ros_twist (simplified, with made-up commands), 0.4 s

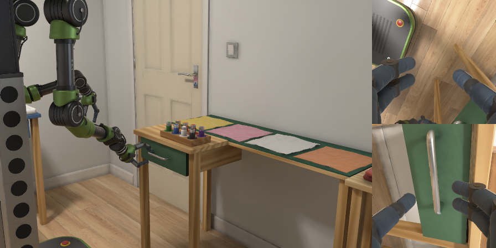R 505 -99 711, 96 -1 -29, 29 0 96, 43, tips 0 -31 146, 12 30 147, -12 30 146. L 360 201 853, 0 0 -100, 94 34 0, 45, tips 0 32 146, 12 -30 147, -12 -30 147. Base. Camera -573 -1664 1337, 63 74 -24, 76 -65 0

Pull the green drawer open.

right_twist: {linear: {x: 0.020, y: 0.000, z: -0.007}, angular: {x: 0.00, y: 0.00, z: 0.00}}
right_gripper: {position: 0.044}
right_thumb: {thumb_x: 0.000, thumb_y: 0.000, thumb_z: 0.000}
right_index: {index_x: 0.000, index_y: 0.000, index_z: 0.000}
right_middle: {middle_x: 0.000, middle_y: 0.000, middle_z: 0.000}
left_twist: {linear: {x: 0.000, y: 0.000, z: 0.000}, angular: {x: 0.00, y: 0.00, z: 0.00}}
left_gripper: {position: 0.046}
left_thumb: {thumb_x: 0.000, thumb_y: 0.000, thumb_z: 0.000}
left_index: {index_x: 0.000, index_y: 0.000, index_z: 0.000}
left_middle: {middle_x: 0.000, middle_y: 0.000, middle_z: 0.000}
cmd_vel: {linear: {x: 0.000, y: 0.000}, angular: {z: 0.000}}
